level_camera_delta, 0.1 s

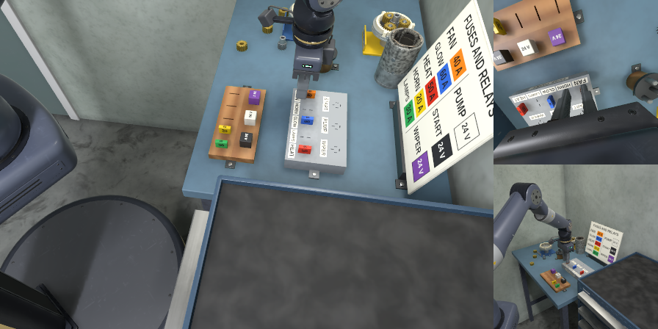R 106 539 538, -1 100 0, 16 0 99, 22. Base. Camera 605, -1 84 55, 100 1 0

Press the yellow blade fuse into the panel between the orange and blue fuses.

R459496480500500500500 B500500500
